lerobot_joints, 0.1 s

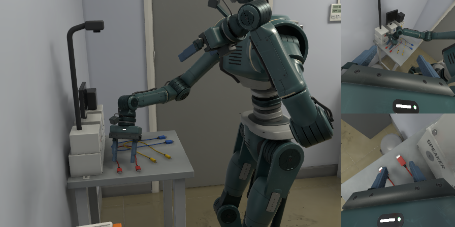R joints 44 6 -51 67 48 -71 -27, 537 33 42, 16 40 -90, 93 -37 0, 59. L joints 10 57 44 131 -62 93 -10, 316 280 447, 45 -74 -50, -84 -54 3, 110. Torso joints 484. Base. Camera 554 1237 576, -15 -94 -29, -99 17 -2
{"right_j1.pos": 44.3, "right_j2.pos": 5.6, "right_j3.pos": -51.3, "right_j4.pos": 66.7, "right_j5.pos": 47.6, "right_j6.pos": -71.3, "right_j7.pos": -27.5, "right_grip.pos": 53, "left_j1.pos": 9.7, "left_j2.pos": 57.2, "left_j3.pos": 43.7, "left_j4.pos": 131.1, "left_j5.pos": -62.5, "left_j6.pos": 93.0, "left_j7.pos": -9.6, "left_grip.pos": 100, "t1.pos": 483.8, "forward.pos": 0.0, "left.pos": 0.0, "turn_left.pos": 0.0}

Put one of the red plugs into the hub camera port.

{"right_j1.pos": 44.6, "right_j2.pos": 4.9, "right_j3.pos": -51.4, "right_j4.pos": 64.8, "right_j5.pos": 48.1, "right_j6.pos": -70.6, "right_j7.pos": -29.3, "right_grip.pos": 53, "left_j1.pos": 9.7, "left_j2.pos": 57.2, "left_j3.pos": 43.7, "left_j4.pos": 131.1, "left_j5.pos": -62.5, "left_j6.pos": 93.0, "left_j7.pos": -9.6, "left_grip.pos": 100, "t1.pos": 483.8, "forward.pos": 0.0, "left.pos": -0.1, "turn_left.pos": 0.0}
